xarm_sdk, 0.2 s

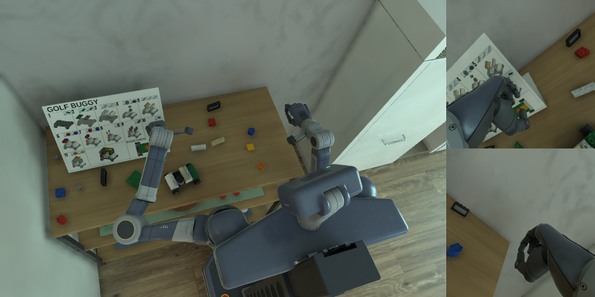R 520 -207 151, 50 0 -87, 86 9 50, 0, tips 17 40 105, 20 51 107, 7 44 67, -10 42 60, -22 40 55. L 531 324 139, 0 0 -100, -100 -2 0, 15, tips 17 -26 107, 17 -68 108, 6 -44 74, -10 -40 66, -22 -39 59. Base. Camera -117 363 1268, 43 -20 -88, -28 -96 9
right.set_servo_cartesian([520.3, -207.3, 150.9, 150.0, 2.6, 94.2])
right.set_gripper_position(0)
right.move_thumb(17.3, 39.8, 105.3)
right.move_index(19.6, 51.4, 107.4)
right.move_middle(6.7, 44.2, 67.5)
right.move_ring(-10.0, 41.6, 60.4)
right.move_little(-21.7, 40.3, 54.6)
left.set_servo_cartesian([530.5, 324.0, 138.9, 179.9, 0.1, -89.1])
left.set_gripper_position(133)
left.move_thumb(17.2, -25.9, 106.8)
left.move_index(17.0, -68.3, 108.0)
left.move_middle(6.0, -43.5, 74.4)
left.move_ring(-9.6, -40.2, 66.1)
left.move_little(-21.6, -38.8, 59.5)
base.move(0.0, 0.0, 0.0)

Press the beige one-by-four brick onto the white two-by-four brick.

right.set_servo_cartesian([520.7, -207.4, 150.6, 150.0, 2.6, 94.2])
right.move_thumb(18.0, 41.5, 104.4)
right.move_index(20.2, 49.6, 106.5)
right.move_middle(6.7, 44.2, 67.2)
right.move_ring(-10.2, 41.8, 60.4)
right.move_little(-20.8, 40.1, 54.1)
left.set_servo_cartesian([532.8, 267.9, 129.6, 179.8, 0.1, -86.5])
left.set_gripper_position(134)
left.move_thumb(17.2, -26.2, 106.9)
left.move_index(16.8, -67.8, 107.9)
left.move_middle(6.0, -43.5, 74.6)
left.move_ring(-9.7, -40.3, 65.4)
left.move_little(-21.0, -38.8, 58.9)
base.move(-0.1, 0.0, 0.0)
